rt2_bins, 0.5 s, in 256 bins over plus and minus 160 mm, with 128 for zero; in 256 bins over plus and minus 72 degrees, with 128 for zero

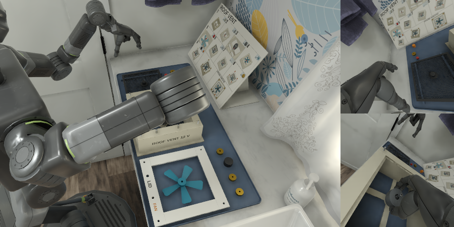R 449 -65 48, 0 0 -100, 48 88 -1, 43, tips 15 17 124, 24 75 125, 7 74 125, -10 43 56, -22 42 51. L 503 273 147, 0 0 -100, -100 0 0, 96, tips 15 12 123, 24 -105 124, 6 -106 125, -10 -40 66, -22 -39 60. Base. Camera 38 -630 822, 42 53 -74, 80 -61 2

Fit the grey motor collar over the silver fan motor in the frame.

0 128 128 127 128 128 97 181 129 128 128 128 128 128 128 128 128 128 128 128 128 128 128 128 128 128 128 128 128 0 128 128 128 128 128 128 128 128 128 128 128 128 128 128 128 128 128 128
